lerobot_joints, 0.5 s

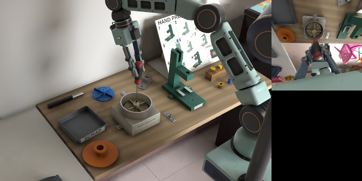R joints -1 42 30 62 -16 102 -170, 513 140 1047, -35 -11 -93, 30 -95 -1, 32. Torso joints 310. Base. Camera -466 935 1949, 61 -49 -63, -61 -79 3
{"j1.pos": -0.5, "j2.pos": 42.3, "j3.pos": 30.3, "j4.pos": 61.6, "j5.pos": -16.2, "j6.pos": 101.9, "j7.pos": -170.4, "grip.pos": 23, "t1.pos": 310.1, "forward.pos": 0.0, "left.pos": 0.0, "turn_left.pos": 0.0}

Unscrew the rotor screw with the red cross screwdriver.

{"j1.pos": 1.1, "j2.pos": 41.4, "j3.pos": 29.2, "j4.pos": 61.6, "j5.pos": -11.9, "j6.pos": 101.6, "j7.pos": -162.3, "grip.pos": 1, "t1.pos": 310.1, "forward.pos": -0.1, "left.pos": -0.1, "turn_left.pos": 0.0}
